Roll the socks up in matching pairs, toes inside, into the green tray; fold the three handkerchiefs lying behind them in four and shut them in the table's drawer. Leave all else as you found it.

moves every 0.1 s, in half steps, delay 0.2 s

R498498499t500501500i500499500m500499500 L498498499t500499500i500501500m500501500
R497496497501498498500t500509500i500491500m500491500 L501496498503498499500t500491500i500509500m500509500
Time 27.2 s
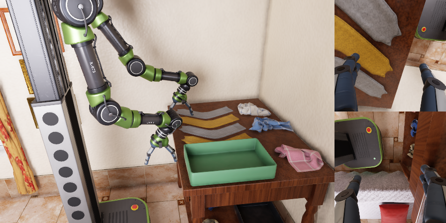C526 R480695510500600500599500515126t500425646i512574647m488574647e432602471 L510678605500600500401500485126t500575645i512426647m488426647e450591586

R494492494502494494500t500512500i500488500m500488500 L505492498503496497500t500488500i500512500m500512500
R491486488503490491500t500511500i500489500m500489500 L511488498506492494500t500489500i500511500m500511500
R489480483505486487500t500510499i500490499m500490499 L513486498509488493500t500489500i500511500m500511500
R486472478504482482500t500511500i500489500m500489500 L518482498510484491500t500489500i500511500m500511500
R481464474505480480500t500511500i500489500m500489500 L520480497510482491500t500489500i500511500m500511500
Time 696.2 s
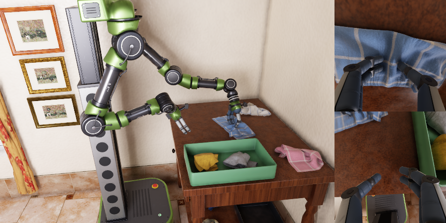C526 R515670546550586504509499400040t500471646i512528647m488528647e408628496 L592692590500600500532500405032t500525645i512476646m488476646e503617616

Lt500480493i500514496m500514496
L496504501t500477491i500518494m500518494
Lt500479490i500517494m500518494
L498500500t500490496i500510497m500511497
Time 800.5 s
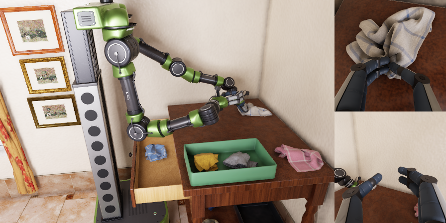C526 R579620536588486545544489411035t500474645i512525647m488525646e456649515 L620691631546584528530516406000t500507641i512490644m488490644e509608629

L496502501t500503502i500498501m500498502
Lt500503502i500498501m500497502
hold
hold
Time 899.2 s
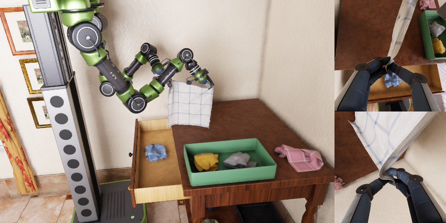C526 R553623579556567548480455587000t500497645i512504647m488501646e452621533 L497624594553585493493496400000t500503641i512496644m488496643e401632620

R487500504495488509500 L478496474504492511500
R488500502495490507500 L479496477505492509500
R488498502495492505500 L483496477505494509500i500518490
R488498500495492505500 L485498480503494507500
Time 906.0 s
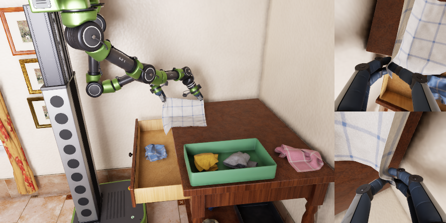C526 R547668643540573555468455583000t500497645i512504647m488501646e462597565 L486668640538586533518528406000t500503641i512496644m488496643e379630616

R499500439502508502500 L492500458
R499500439500508502500 L492500456502508498500
R499500439500508502500 L493500454502508500500
R501500441500508502500 L493502452502508500500
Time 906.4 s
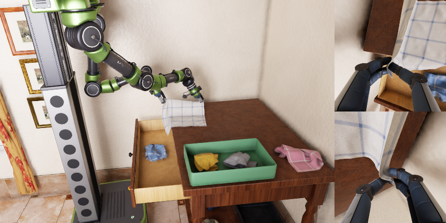C526 R547668635541573554472454584000t500497645i512504647m488501646e459604559 L485668634539586533515530406000t500503641i512496644m488496643e377630617

R500502443502506502500 L493504450
R500506443504504503500 L493506450502502500500
R500510445504500503500 L493510450504500501500
R500516445503498505500 L494514448
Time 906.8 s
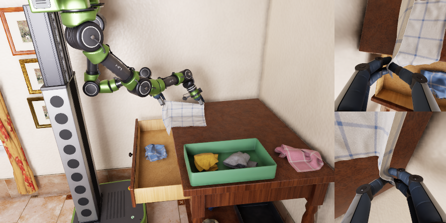C526 R547669626542574552476454585000t500497645i512504647m488501646e456610553 L485669628540585533512531406000t500503641i512496644m488496643e375630619

R500520445503498505500 L493520450
R502524448505498505500 L493524450502500498500
R501526450 L493528452
R501528452506498503500 L493528452502498498500
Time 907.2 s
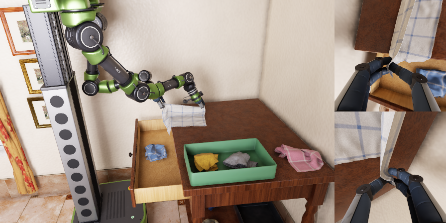C526 R547671618540574554477452584000t500497645i512504647m488501646e454614547 L484671620540585534512532406000t500503641i512496644m488496643e374629622

R501528454506498503500 L495530455504498501500
R501530456505498505500 L495530455
R500532458505498505500 L494532457
R502532460505498507500 L494534459502500498500
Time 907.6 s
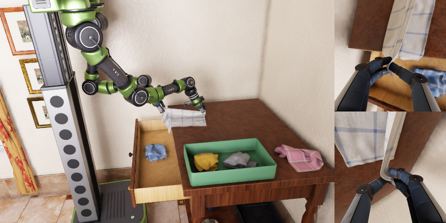C526 R547675611538574556477449583000t500497645i512504647m488501646e453617542 L484675613540584536513534407000t500503641i512496644m488496643e374629624

R502534462505498507500 L493536463502498498500
R501536466505498505500 L493536465
R500536470505498505500 L495536469502498500500
R500534474 L494532473
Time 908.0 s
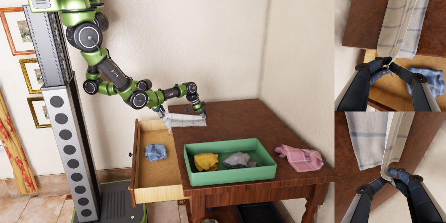C526 R547680604535573558478446581000t500496645i512504647m488501646e452619538 L484680607540583538513535407000t500503641i512496644m488496643e376630626

R501526478504500503500 L495528477502500500500
R501522482504500503500 L495522481502500500500
L496514489
L497508493
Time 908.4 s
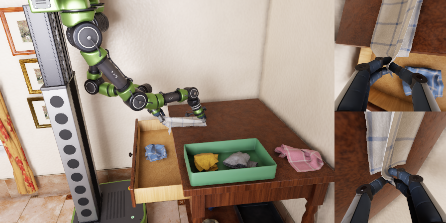C526 R546686600533573560479444580000t500496645i512504647m488501646e452619536 L483685603540583539514536408000t500503641i512496644m488496643e378630627

R502500498500500500500
hold
R502498500
hold
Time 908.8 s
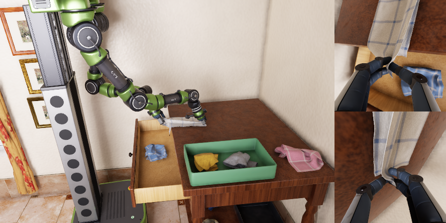C526 R546687599532573561479443579000t500496645i512504647m488501646e452620535 L483687602540583540514537408000t500503641i512496644m488496643e378630628

hold
R501490508 L497490508
R501480518 L497482518
R501470533 L498470530
R502462543498502498500 L496464540498500500500
R503460549 L497460544
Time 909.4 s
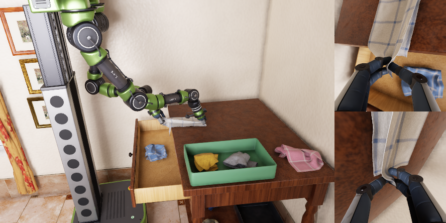C526 R546687600532573561479443580000t500496645i512504647m488501646e452619536 L483687602540583539514537408000t500503641i512496644m488496643e378630627

R501460549 L497462546498502500500
R501464545499500496500 L498466542498502500500
R502470541499500496500 L498472538
R501476535499502496500 L498478530
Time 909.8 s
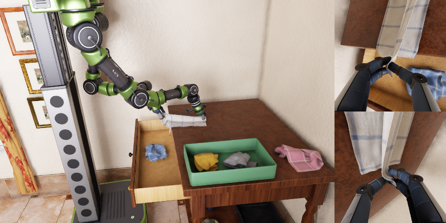C526 R546682606532573560480444580000t500496645i512504647m488500646e454618539 L484681609540583538514536408000t500503641i512496644m488496643e375630626

R502482529498502498500 L498484524498502500500
R501488522498502498500 L497490518
R502492516 L496494512
R499500508 L497500504
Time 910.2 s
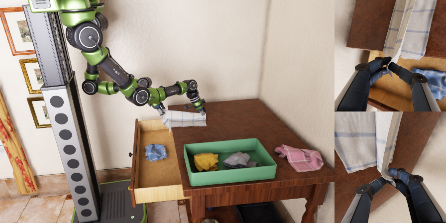C526 R547678612534573559479445581000t500497645i512505647m488500646e455616543 L484678614541584537513535407000t500503641i512496644m488496643e374629625

R500508500502500500500 L496508497
R499520492504498503500 L496522487502498500500
R500532484 L495532481504498501500
R501538480504498503500 L496540475504498501500
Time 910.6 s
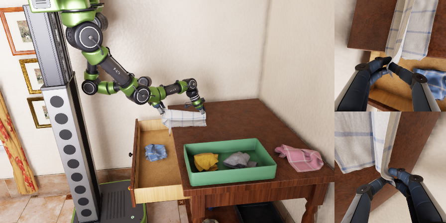C526 R547677614534574558479445581000t500497645i512505647m488500646e455615544 L484677615541584536512534407000t500503641i512496644m488496643e374629624

R502540476504500503500 L496540473504498499500
R500536476 L496536473
R497532477 L496530475
R499524482 L497524479
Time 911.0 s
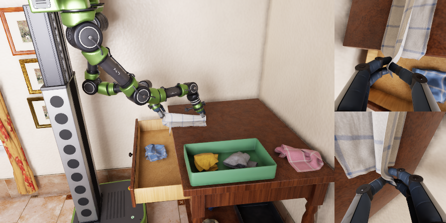C526 R547683611532573560480444580000t500496645i512504647m488499646e456615543 L484683612540583538513536408000t500503641i512496644m488496643e374629625

R500518484 L496518483
L496512487
R501506494
hold
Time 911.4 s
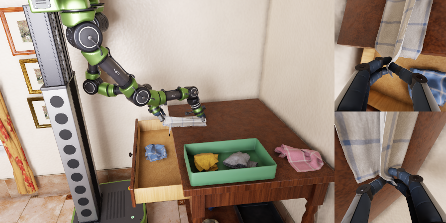C526 R546687608532573560480443580000t500496645i512504647m488499646e456616541 L484687609540583539514537408000t500503641i512496644m488496643e375630626

hold
hold
hold
hold
